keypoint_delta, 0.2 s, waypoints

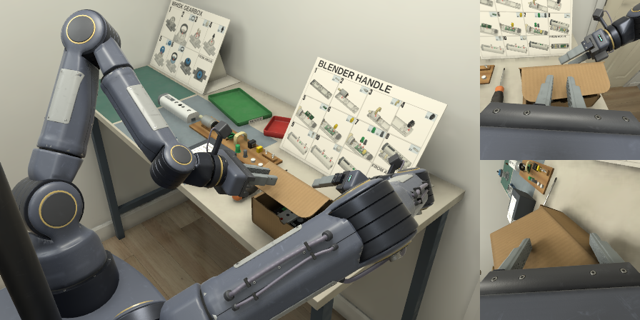R 198 661 820, -52 57 64, 71 70 -5, 96. L 42 564 775, 81 42 41, 45 0 -89, 22. Base. Camera 766, -2 56 83, 100 3 0

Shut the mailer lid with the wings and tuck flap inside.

R500500500499500499500500500 L530508465501499493504499494 B500500500
